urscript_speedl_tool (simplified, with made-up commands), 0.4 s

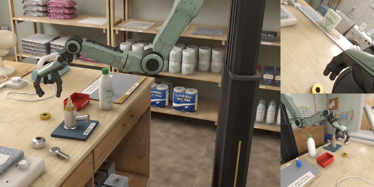R -404 708 1641, 0 100 1, -98 0 18, 60, tips 20 17 149, 31 95 150, 8 96 150, -14 48 79. Camera 850, 0 40 92, 100 -1 0

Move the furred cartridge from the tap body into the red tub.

speedl(in_tool([0.097, -0.181, -0.105, -0.01, 0.00, -0.20]), a=5)
rq_move(122)
set_thumb([0.000, 0.000, 0.000])
set_index([0.000, 0.000, 0.000])
set_middle([0.000, 0.000, 0.000])
set_ring([0.000, 0.000, 0.000])
